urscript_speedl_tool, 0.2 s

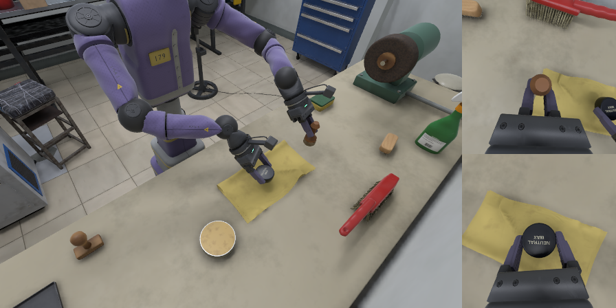R 101 537 401, 62 73 -27, -39 0 -92, 53. L 251 480 515, 51 73 -46, -66 -1 -75, 15. Camera 1414, 1 75 66, 100 -1 0

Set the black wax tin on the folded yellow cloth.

speedl(in_tool([0.001, -0.086, 0.073, 0.04, 0.00, -0.03]), a=5) # right
rq_move(93) # right
speedl(in_tool([-0.013, 0.018, 0.005, -0.01, 0.00, 0.01]), a=5) # left
rq_move(228) # left
